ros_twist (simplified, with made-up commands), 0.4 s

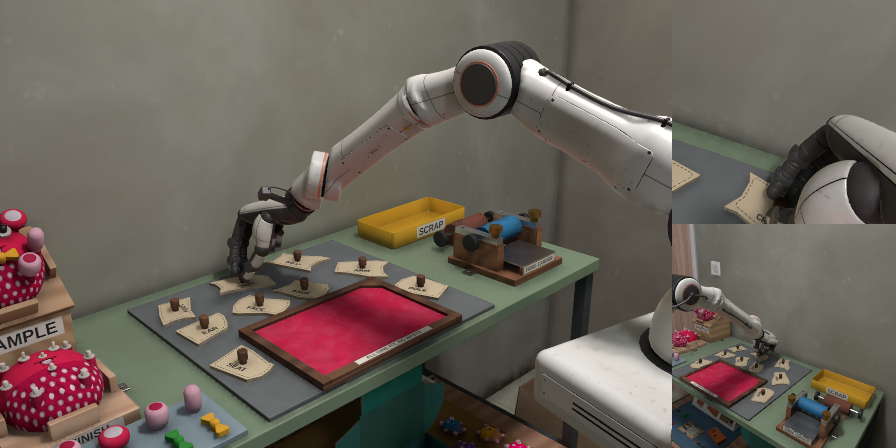R 856 348 844, 7 35 -93, 98 13 12, 6, tips 22 54 176, 34 81 178, 8 83 177, -14 58 83, -30 58 75. Camera -414 760 1416, 84 -42 -34, -46 -89 -4

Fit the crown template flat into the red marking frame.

twist: {linear: {x: 0.001, y: 0.000, z: 0.019}, angular: {x: 0.00, y: 0.00, z: 0.00}}
gripper: {position: 0.000}
thumb: {thumb_x: 0.000, thumb_y: 0.000, thumb_z: 0.000}
index: {index_x: 0.000, index_y: 0.000, index_z: 0.000}
middle: {middle_x: 0.000, middle_y: 0.000, middle_z: 0.000}
ring: {ring_x: -0.003, ring_y: 0.005, ring_z: -0.005}
little: {little_x: -0.001, little_y: 0.001, little_z: -0.004}
